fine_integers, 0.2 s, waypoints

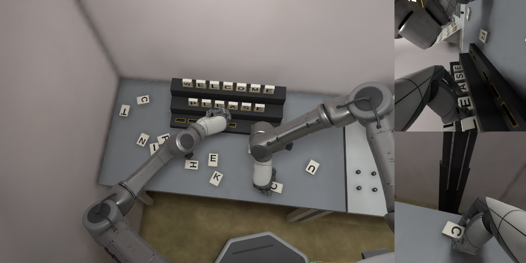R 393 -61 867, -17 -32 -93, -87 49 -1, 18, tips 15 26 134, 16 73 135, 7 47 80, -11 43 71. L 686 76 959, 80 -22 -55, 19 98 -12, 19, tips 15 -26 134, 17 -74 135, 7 -48 69, -11 -46 61. Base. Camera 198 185 2088, 35 -1 -94, -19 -98 -6
39333,-6111,86683,14179,-24281,2722,1753,1458,2637,13425,1627,7323,13544,719,4698,7981,-1068,4341,7109,68619,7587,95931,1392,21639,-2360,1900,1454,-2583,13372,1660,-7427,13540,688,-4778,6879,-1074,-4604,6123,0,0,0

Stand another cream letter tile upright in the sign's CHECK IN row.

39468,-6057,87139,14072,-24672,2707,144,1595,4265,13031,1887,5570,13044,718,4699,7686,-1068,4341,6812,66888,10238,96487,-2531,21873,-3709,1813,1473,-2600,13372,1659,-7494,13541,688,-4623,7700,-1074,-4510,6729,1,-2,-2
